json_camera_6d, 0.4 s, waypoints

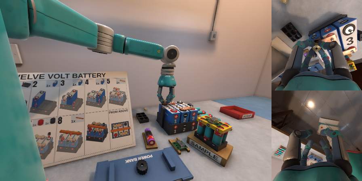R 457 42 -167, 0 97 24, -99 4 -15, 31, tips 0 -23 124, 22 0 123, 0 22 123, -22 0 123. L 146 50 454, 0 97 25, 86 -13 50, 16, tips 0 14 122, 15 0 122, 0 -15 122, -14 0 122. Base. Head 46 14. Camera 283, 0 -97 -25
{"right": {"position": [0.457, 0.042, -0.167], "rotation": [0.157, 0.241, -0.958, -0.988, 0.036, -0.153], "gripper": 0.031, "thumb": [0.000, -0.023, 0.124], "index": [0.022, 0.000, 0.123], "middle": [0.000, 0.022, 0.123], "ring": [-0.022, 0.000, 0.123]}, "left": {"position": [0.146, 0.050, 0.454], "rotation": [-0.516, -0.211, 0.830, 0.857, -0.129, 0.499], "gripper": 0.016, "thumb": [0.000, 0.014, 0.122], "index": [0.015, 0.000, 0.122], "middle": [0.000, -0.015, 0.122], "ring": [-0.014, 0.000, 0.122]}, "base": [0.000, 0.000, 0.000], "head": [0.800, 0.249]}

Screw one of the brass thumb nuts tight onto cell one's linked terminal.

{"right": {"position": [0.457, 0.042, -0.166], "rotation": [0.157, 0.241, -0.958, -0.988, 0.036, -0.153], "gripper": 0.031, "thumb": [0.000, -0.023, 0.124], "index": [0.022, 0.000, 0.123], "middle": [0.000, 0.022, 0.123], "ring": [-0.022, 0.000, 0.123]}, "left": {"position": [0.146, 0.052, 0.452], "rotation": [0.361, -0.230, 0.904, 0.933, 0.087, -0.350], "gripper": 0.002, "thumb": [0.000, 0.002, 0.116], "index": [-0.002, 0.001, 0.113], "middle": [0.000, 0.005, 0.111], "ring": [0.004, 0.000, 0.112]}, "base": [0.000, 0.000, 0.000], "head": [0.800, 0.249]}
